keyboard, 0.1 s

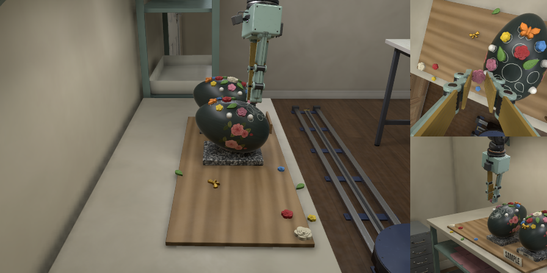R 141 342 1009, -8 95 -30, -14 29 95, 27. Base. Camera 1446, 0 43 90, 100 1 0

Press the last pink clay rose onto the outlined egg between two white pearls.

> a2 r6 w23 k4 e1 x5
